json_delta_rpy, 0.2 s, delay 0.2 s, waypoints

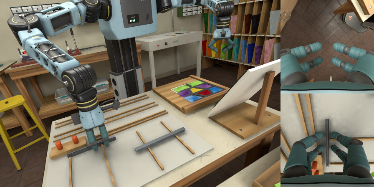R 408 -452 870, 0 0 -100, 97 -26 0, 18, tips 19 -17 131, 19 17 131, -19 17 131, -19 -17 131. L 397 331 980, 0 0 -100, -86 -51 0, 20, tips 19 18 109, 19 -18 109, -19 -18 109, -19 18 109. Base. Camera 818 -554 1211, -74 52 -43, 62 77 -13

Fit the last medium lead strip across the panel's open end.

{"right": {"position": {"x": 1.3, "y": 0.7, "z": -0.1}, "rotation": {"roll": 0.0, "pitch": -0.1, "yaw": 0.0}, "grip": 0.07, "thumb": {"thumb_x": 0.0, "thumb_y": 5.0, "thumb_z": 0.0}, "index": {"index_x": 0.0, "index_y": -5.0, "index_z": 0.0}, "middle": {"middle_x": 0.0, "middle_y": -5.0, "middle_z": 0.0}, "ring": {"ring_x": 0.0, "ring_y": 6.0, "ring_z": 0.0}}, "left": {"position": {"x": -0.1, "y": 0.8, "z": -0.4}, "rotation": {"roll": 0.0, "pitch": -0.1, "yaw": 0.6}, "thumb": {"thumb_x": 0.0, "thumb_y": 0.0, "thumb_z": 0.1}, "index": {"index_x": 0.0, "index_y": -0.1, "index_z": -0.1}, "middle": {"middle_x": 0.0, "middle_y": -0.1, "middle_z": -0.1}, "ring": {"ring_x": 0.0, "ring_y": 0.1, "ring_z": -0.1}}, "base": {"forward": -0.1, "left": 0.1, "turn_left": 0.0}}
